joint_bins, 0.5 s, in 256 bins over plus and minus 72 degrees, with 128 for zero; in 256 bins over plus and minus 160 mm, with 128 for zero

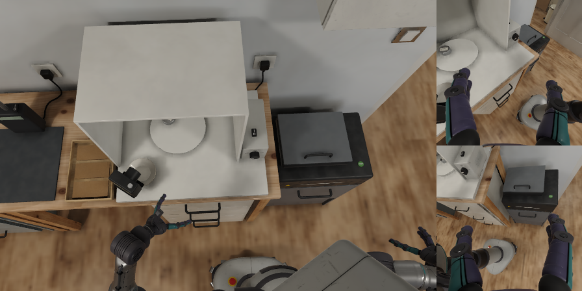R joints 160 -9 -96 113 59 -105 -19, 184 -343 1160, 68 29 -67, 24 -96 -16, 83, tips 0 -50 96, 8 49 97, -8 49 97. L joints 151 86 79 100 -54 -85 74, 287 293 1172, 58 -59 -57, -71 -70 0, 83, tips 0 50 96, 8 -49 97, -8 -49 97. Torso joints 287. Camera 132 186 2072, 35 -2 -93, -5 -100 1

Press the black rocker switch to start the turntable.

128 128 128 128 128 128 128 255 128 128 128 128 128 128 128 128 128 110 112 124 125 173 182 92 255 128 128 128 128 128 128 128 128 128 128
